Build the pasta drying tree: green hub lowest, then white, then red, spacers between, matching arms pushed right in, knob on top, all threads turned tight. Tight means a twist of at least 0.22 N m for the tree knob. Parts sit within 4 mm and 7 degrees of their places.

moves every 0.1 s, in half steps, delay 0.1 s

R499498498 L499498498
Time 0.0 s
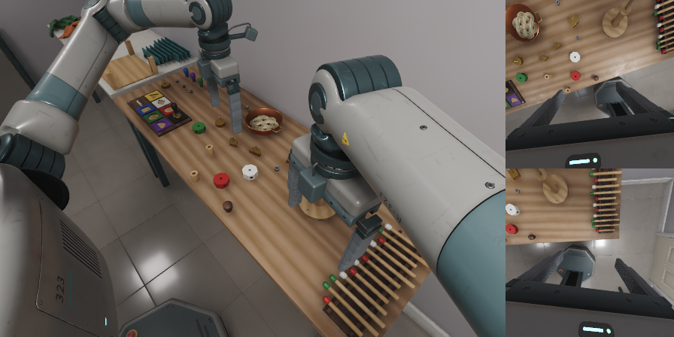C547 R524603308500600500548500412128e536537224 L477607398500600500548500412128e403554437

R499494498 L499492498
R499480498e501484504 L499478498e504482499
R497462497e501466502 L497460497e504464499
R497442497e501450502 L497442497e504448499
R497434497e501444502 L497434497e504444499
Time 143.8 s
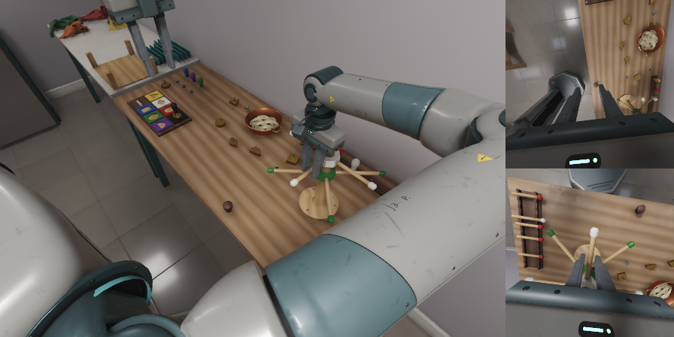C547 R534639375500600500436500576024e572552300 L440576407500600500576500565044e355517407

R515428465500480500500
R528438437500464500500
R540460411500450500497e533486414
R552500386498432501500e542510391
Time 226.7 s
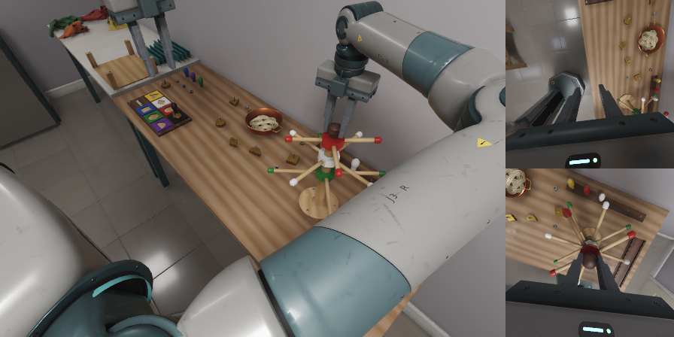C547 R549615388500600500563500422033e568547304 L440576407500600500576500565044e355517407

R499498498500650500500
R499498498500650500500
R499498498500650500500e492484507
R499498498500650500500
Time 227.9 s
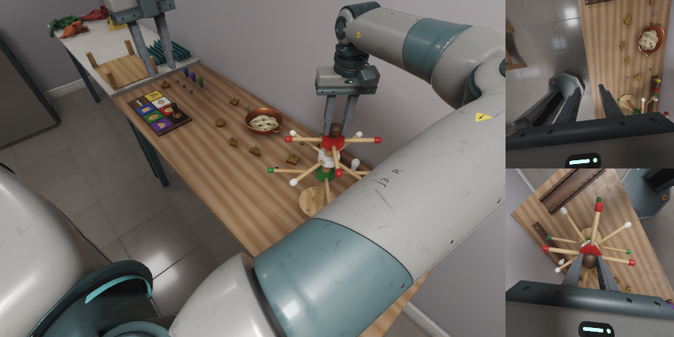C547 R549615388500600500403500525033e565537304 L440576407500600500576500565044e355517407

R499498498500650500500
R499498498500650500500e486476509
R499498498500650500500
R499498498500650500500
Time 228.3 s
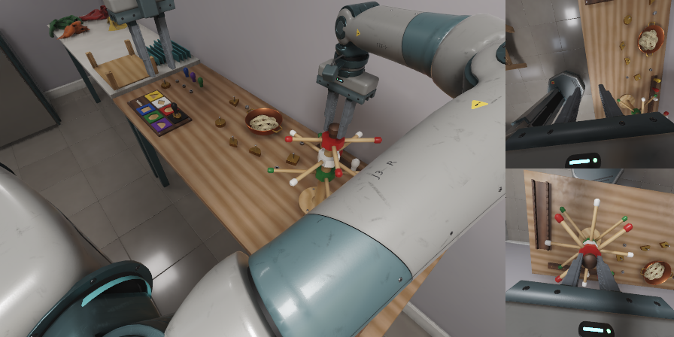C547 R549615388500600500454500589033e564533305 L440576407500600500576500565044e355517407

R499498498500650500500
R499498498500650500500
R499498498500650500500e480470509
R499498496500644500500
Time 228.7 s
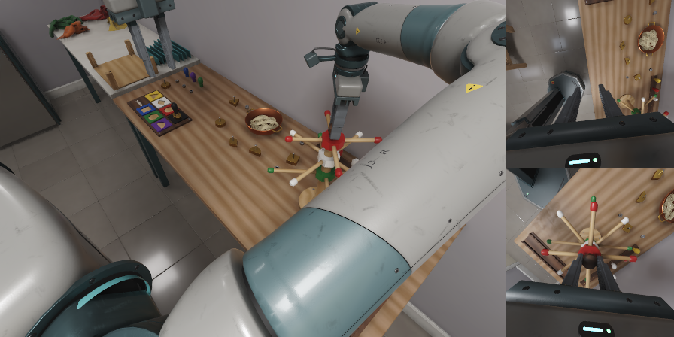C547 R549615388500600500544500590033e562529305 L440576407500600500576500565044e355517407

R499498496500604500500
R499498496500560500500
hold
hold
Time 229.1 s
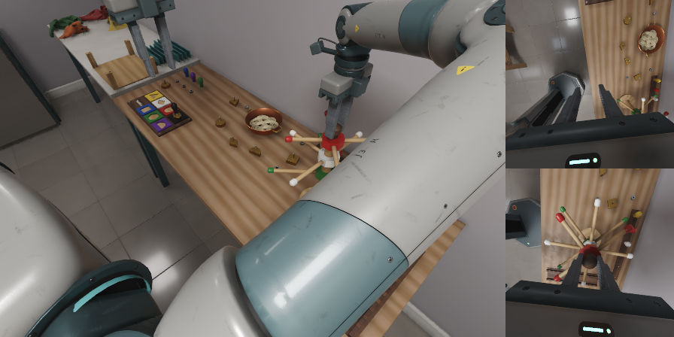C547 R549615388500600500579500561033e560526305 L440576407500600500576500565044e355517407

hold
hold
R499498498500454500511
R499498498500408500500
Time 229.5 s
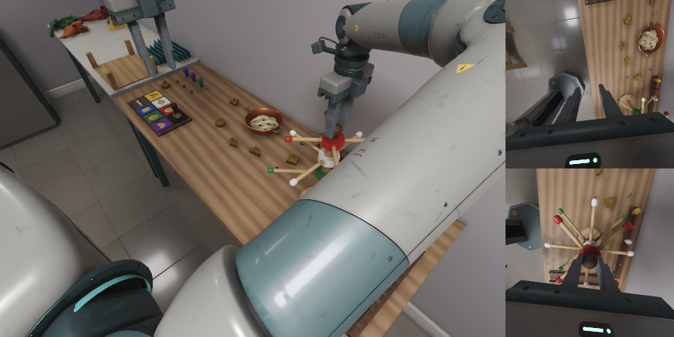C547 R549615388500600500577500564034e560526305 L440576407500600500576500565044e355517407

R499498498500372500500
R501498497500358500500
R501500497500354500500
R501498497500354500500e510530503
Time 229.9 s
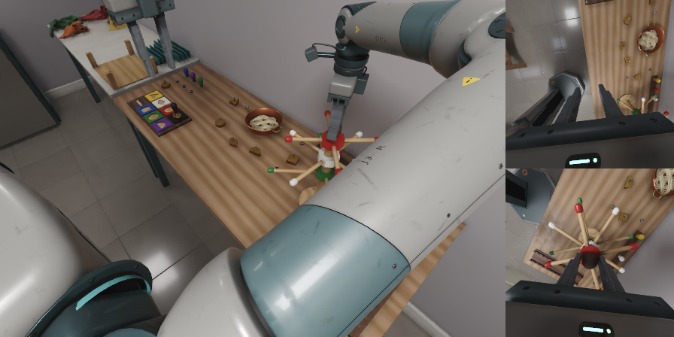C547 R549615388500600500524500597044e563531305 L440576407500600500576500565044e355517407

R499498498500352500500
R497498499500352500500
R499500498500352500500
R499498498500352500500
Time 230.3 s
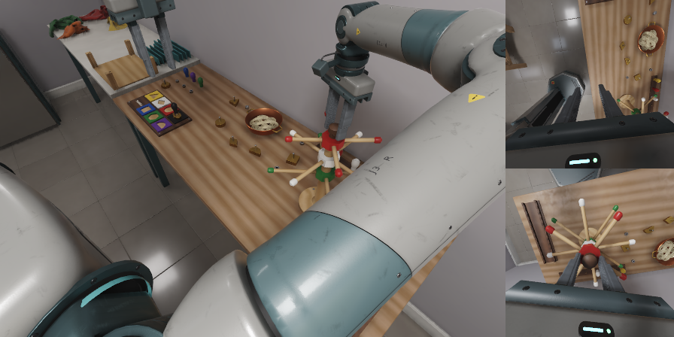C547 R549615388500600499437501577044e564535305 L440576407500600500576500565044e355517407

R499498498501352502500e507524502
R499498496501352502500
R499498496501352502500
R499498496500352500500
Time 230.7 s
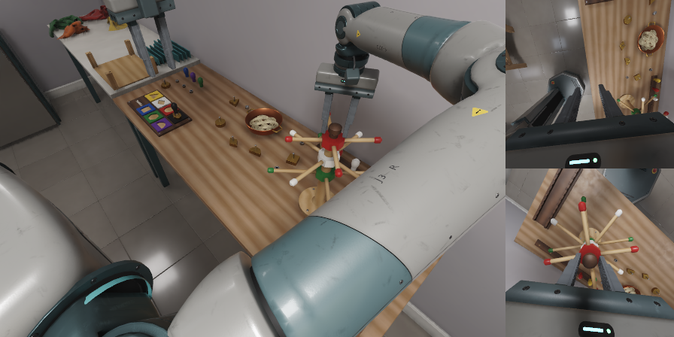C547 R550615388500600500401500516044e566539305 L440576407500600500576500565044e355517407

R499500498500354500500
R499498498500354500500e502518506
R499498498500352500500
R499498498500352500500
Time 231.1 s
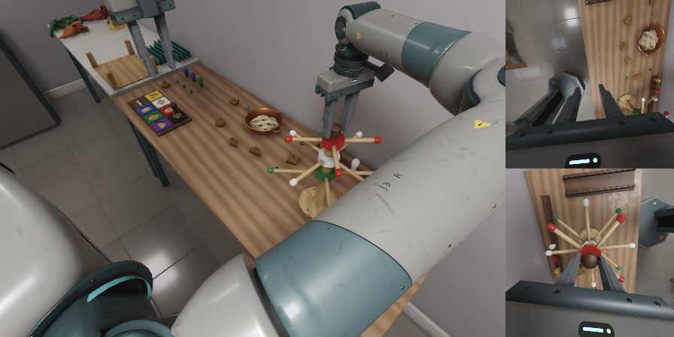C547 R550615388500600500421500439044e567542305 L440576407500600500576500565044e355517407

R499498498501352502500
R499498496501352502500
R499498496500352500500e502520506
R499498498500352500500
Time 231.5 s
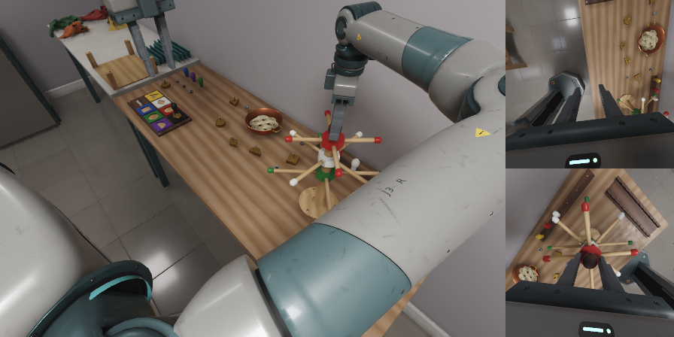C547 R550615388500600500491500400044e568546304 L440576407500600500576500565044e355517407

R499498498500352500500
R499500498500352500500e500516506
R499498498500352500500
R499498498500360500500
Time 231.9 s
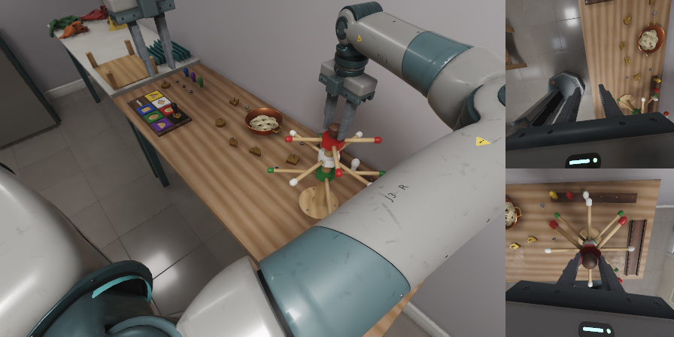C547 R550615388500600500567500426044e569548304 L440576407500600500576500565044e355517407

R499498496500398500500
R499498496500450500460
R499498498500522500460
R499498498500584500467e496494506
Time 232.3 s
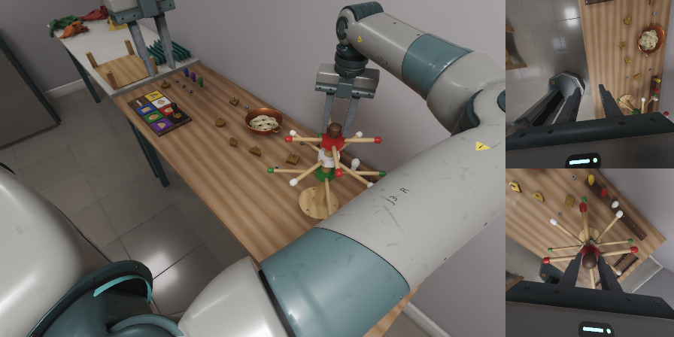C547 R549615388500600500595500469033e569549305 L440576407500600500576500565044e355517407

R499498498500624500500
R499498498500640500500
R499498498499646498500e493484505
R499498498499646498500
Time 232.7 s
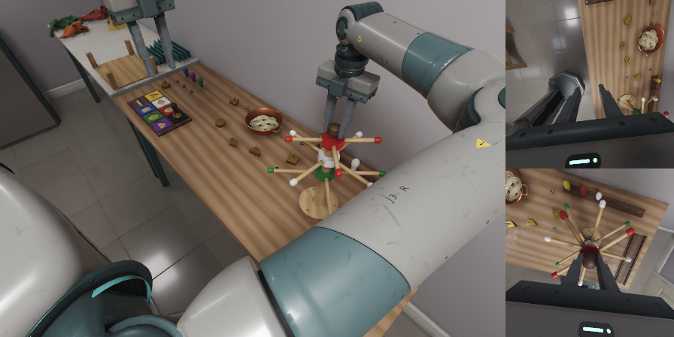C547 R550615388500600500548500412033e568547304 L440576407500600500576500565044e355517407

R499498498499648498500
R499498498500648500500
R499498498500648500500e491480505
R499498498500648500500
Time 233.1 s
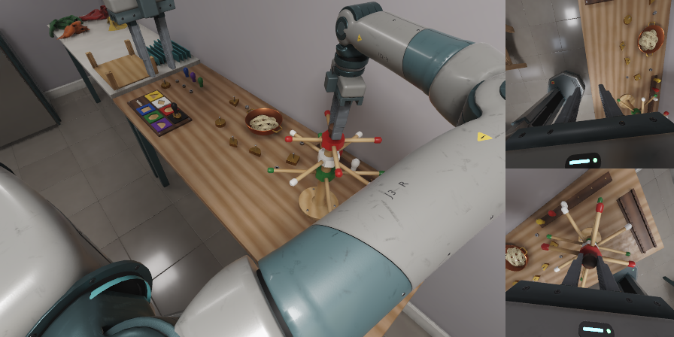C547 R550615388500600500479500402033e568545304 L440576407500600500576500565044e355517407

R499498498500648500500
R499498498500648500500
R499498498500648500500
R499498498500648500500e490482508
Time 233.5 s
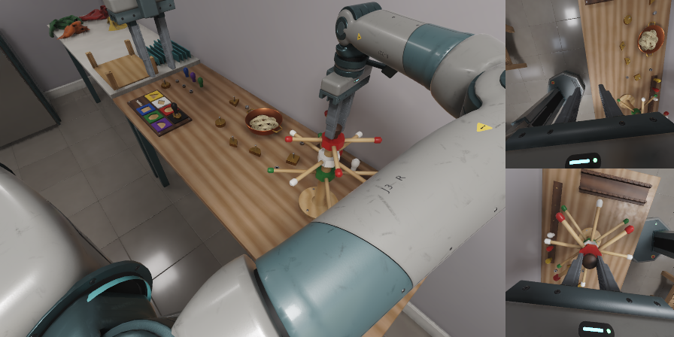C547 R550615388500600500414500449033e567541304 L440576407500600500576500565044e355517407

R499498498500648500500
R499498498500648500500
R499498498500648500500
R499498498500648500500e486476509
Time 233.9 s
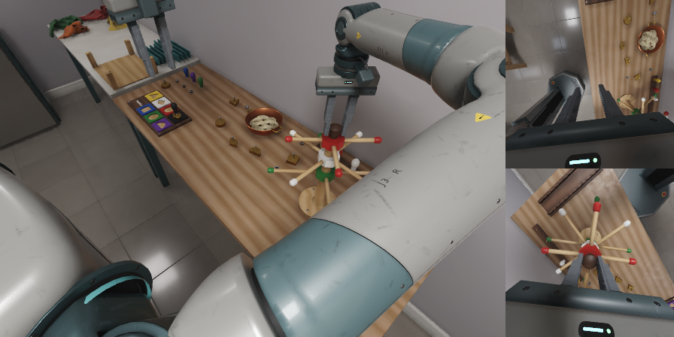C547 R549615388500600500404500528033e566538304 L440576407500600500576500565044e355517407

R499498498500648500500
R499498498500644500500
R499498498500620500500
R499498498500592500500
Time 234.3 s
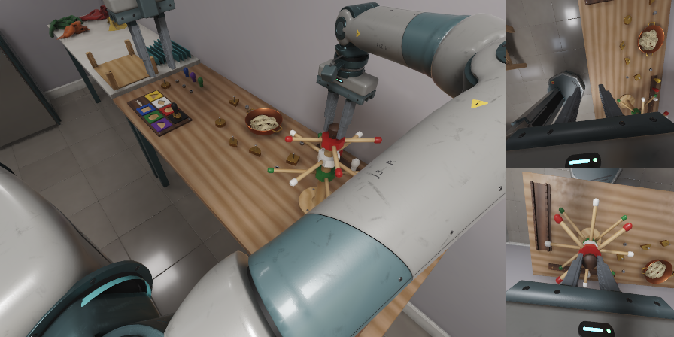C547 R549615388500600500462500592033e564534305 L440576407500600500576500565044e355517407

R499498498500570500500
R499498498500560500500
R499498498500556500500
R499498498500556500500
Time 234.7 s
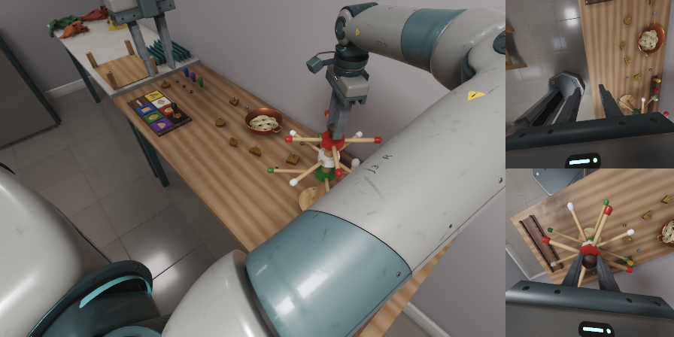C547 R549615388500600500498500600033e563532305 L440576407500600500576500565044e355517407

R501498497500556500500
R501498497500556500500
R501498497500554500500
R499498498500552500500e490488508
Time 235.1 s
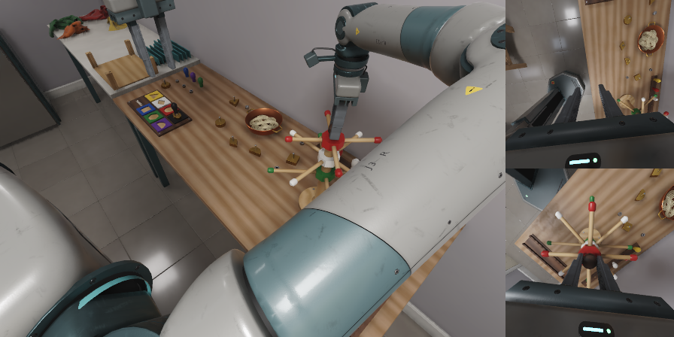C547 R550615388500600500528500596033e563531305 L440576407500600500576500565044e355517407

R497498499500538500500
R497498499500524500500
hold
hold
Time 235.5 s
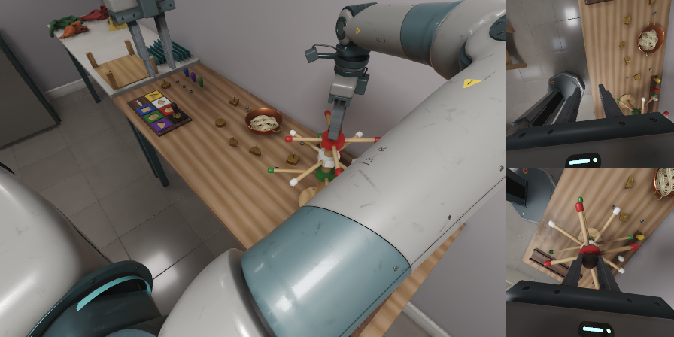C547 R550615388500600500543500590033e562529305 L440576407500600500576500565044e355517407

hold
hold
R499498498500502500540
R499498498500502500540
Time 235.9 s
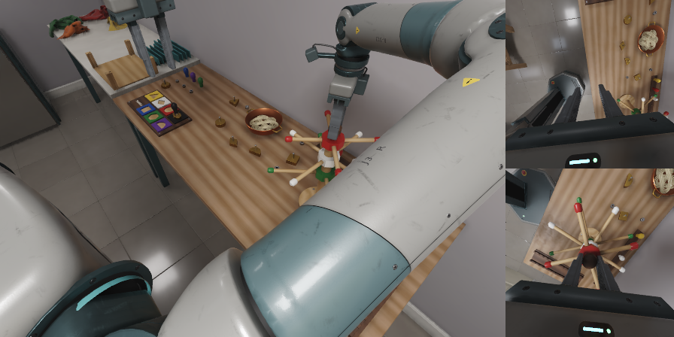C547 R549615388500600500544500590046e562529305 L440576407500600500576500565044e355517407

R499498498500500500529
R499498496500500500500
R499488496
R499474496
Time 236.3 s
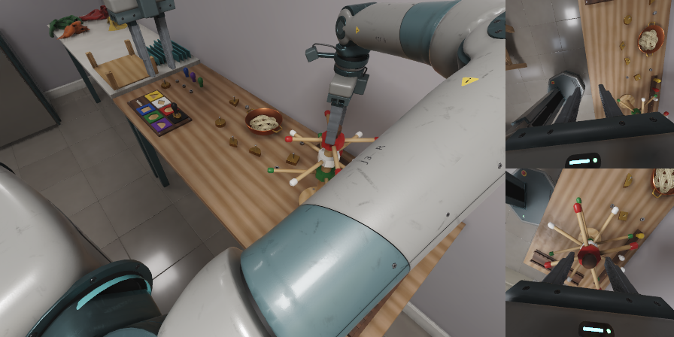C547 R549615388500600500544500590075e562529305 L440576407500600500576500565044e355517407

R501450496
R504424494
R514418480
R530428459
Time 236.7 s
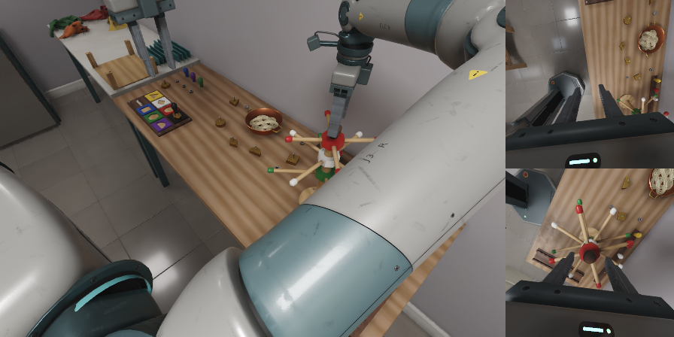C547 R551604387500600500544500590075e561525303 L440576407500600500576500565044e355517407

R553448430
R576466405
R588476390
R588482390
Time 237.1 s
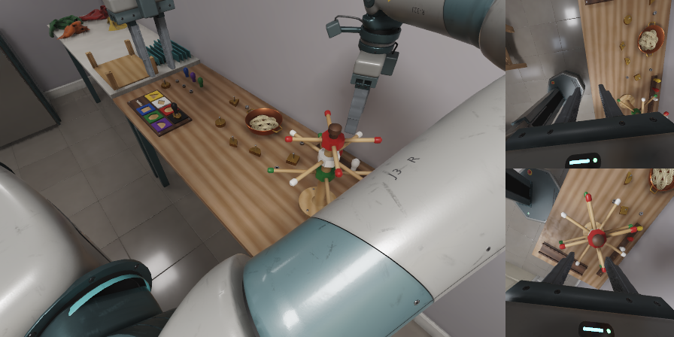C547 R561599375500600500544500590075e567523289 L440576407500600500576500565044e355517407

R572486406e532504416
R553490430
R533492456
hold
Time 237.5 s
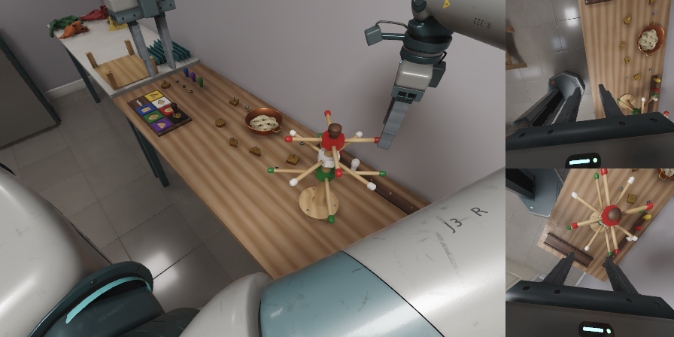C547 R571597362499600500544500590075e572523277 L440576406500600500576500565044e355517407

hold
hold
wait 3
R495498498
hold
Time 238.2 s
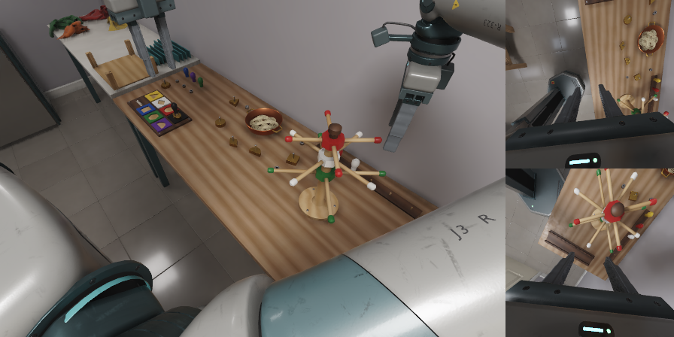C547 R572597361500600500544500590075e572523276 L440576407500600500576500565044e355517407

hold
hold
R497496499
hold
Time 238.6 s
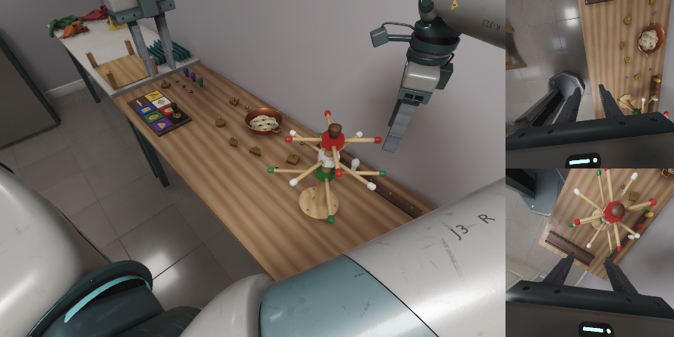C547 R572597361500600500544500590075e572523276 L440576407500600500576500565044e355517407

hold
R497498499
hold
hold
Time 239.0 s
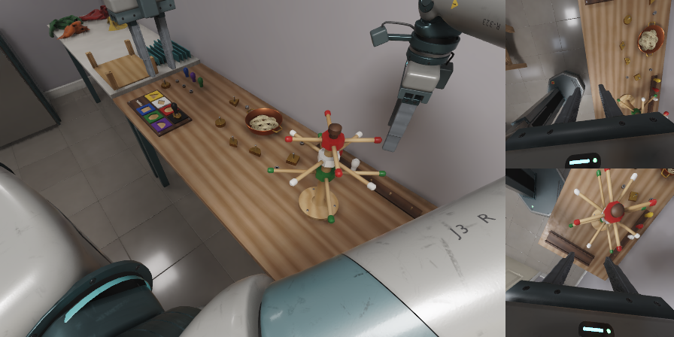C547 R572597361500600500544500590075e572523276 L440576407500600500576500565044e355517407

done
